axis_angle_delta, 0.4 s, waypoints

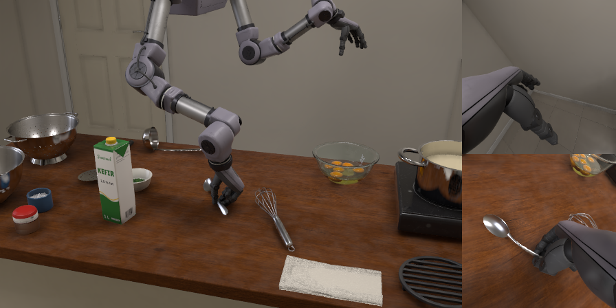R 309 -493 16, -39 -16 -90, 61 69 -39, 0, tips 15 41 122, 21 55 124, 5 55 123, -12 42 57, -28 39 52. L 515 310 315, 22 0 -98, -54 -83 -12, 96, tips 15 12 123, 26 -105 124, 5 -106 125, -16 -106 122, -40 -102 103. Base. Camera 844 -1605 715, -37 84 -41, 92 40 -1

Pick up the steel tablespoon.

right position: 0.0 0.0 0.2; rotation: -0.72 0.69 0.00 11.7; thumb: 0.2 1.0 -0.3; index: 0.0 -0.6 -0.2; middle: 0.0 -0.4 -0.2; ring: 0.0 0.0 0.0; little: 0.0 0.1 -0.2
left position: 0.0 0.0 0.0
base: 0.0 0.0 0.0
